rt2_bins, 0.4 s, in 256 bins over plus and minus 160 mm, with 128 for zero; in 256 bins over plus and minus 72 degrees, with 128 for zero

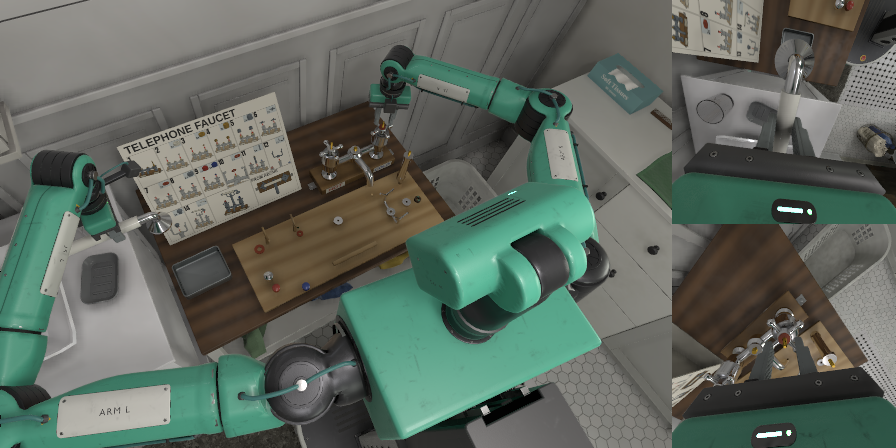R 705 -241 195, -1 0 -100, -39 -92 0, 31. L 506 498 343, 0 0 -100, -99 -13 0, 23. Base. Camera -6 270 1141, 41 -23 -88, -38 -92 7

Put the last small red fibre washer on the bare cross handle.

0 106 167 137 128 128 152 183 128 128 128 128 128 128 255 128 128 128
